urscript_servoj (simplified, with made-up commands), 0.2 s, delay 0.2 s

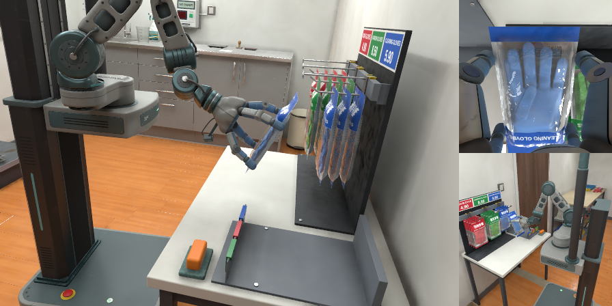R joints 90 -108 33 135 30 -45 -12, 555 -142 196, 89 -9 -45, 39 68 63, 160, tips 0 -90 157, 88 0 157, 0 89 157, -89 0 157. Torso joints 574. Base. Camera 525 -979 489, -8 92 -38, 99 11 7
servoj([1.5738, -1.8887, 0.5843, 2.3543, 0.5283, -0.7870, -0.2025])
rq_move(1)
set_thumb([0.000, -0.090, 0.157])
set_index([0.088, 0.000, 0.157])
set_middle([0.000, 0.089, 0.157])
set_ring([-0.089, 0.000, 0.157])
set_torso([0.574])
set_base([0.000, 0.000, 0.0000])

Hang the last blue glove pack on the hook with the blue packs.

servoj([1.6639, -1.9893, 0.6624, 2.2915, 0.6526, -0.8897, -0.0982])
rq_move(26)
set_thumb([0.000, -0.083, 0.159])
set_index([0.080, -0.003, 0.160])
set_middle([-0.001, 0.078, 0.160])
set_ring([-0.077, -0.003, 0.160])
set_base([0.000, 0.000, -0.0001])
